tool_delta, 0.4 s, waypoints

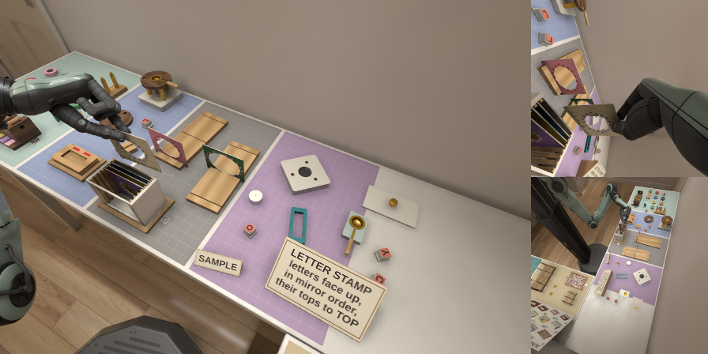R -283 386 416, 75 62 -23, 45 -22 87, 0, tips 19 46 149, 22 62 150, 8 54 75, -13 51 67. Base. Camera 619, 4 78 62, 100 -5 0

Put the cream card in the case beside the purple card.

R510450478502498500500t501511497i502491496m500499501r500499501 B500500500
